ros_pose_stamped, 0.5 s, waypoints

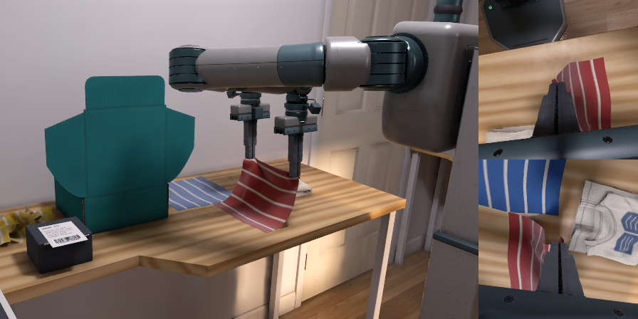R 553 160 152, -9 0 -100, -6 -100 0, 2. L 345 174 153, -9 0 -100, 6 100 0, 2. Base. Camera -497 1156 547, 71 -65 -27, -66 -75 6
right_pose: {position: {x: 0.5525, y: 0.1596, z: 0.1521}, orientation: {x: 0.999, y: -0.029, z: -0.044, w: 0.001}}
right_gripper: {position: 0.0016}
left_pose: {position: {x: 0.3445, y: 0.1735, z: 0.1528}, orientation: {x: -0.031, y: -0.999, z: 0.001, w: 0.044}}
left_gripper: {position: 0.0017}
base: {forward: 0.0000, left: 0.0000, turn_left: 0.000}

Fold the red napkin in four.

right_pose: {position: {x: 0.5616, y: 0.1213, z: 0.2630}, orientation: {x: 0.998, y: -0.029, z: -0.050, w: 0.003}}
right_gripper: {position: 0.0000}
left_pose: {position: {x: 0.3533, y: 0.1342, z: 0.2624}, orientation: {x: -0.031, y: -0.998, z: -0.001, w: 0.049}}
left_gripper: {position: 0.0000}
base: {forward: -0.0001, left: 0.0003, turn_left: 0.000}
